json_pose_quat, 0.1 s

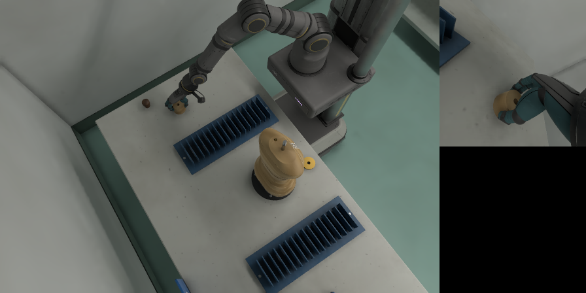R 559 -174 23, 0 0 -100, 94 -34 0, 41, tips 13 13 104, 18 66 105, 4 68 105. Base. Camera 714 523 1302, -15 -33 -93, -84 54 -6
{"arm": {"position": [0.559, -0.174, 0.023], "rotation": [0.000, 0.818, 0.576, 0.001], "gripper": 0.041, "thumb": [0.013, 0.013, 0.104], "index": [0.018, 0.066, 0.105], "middle": [0.004, 0.068, 0.105]}, "base": [0.000, 0.000, 0.000]}

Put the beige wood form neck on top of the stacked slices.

{"arm": {"position": [0.559, -0.174, 0.030], "gripper": 0.027, "thumb": [0.014, 0.031, 0.101], "index": [0.018, 0.054, 0.104], "middle": [0.004, 0.061, 0.104]}}
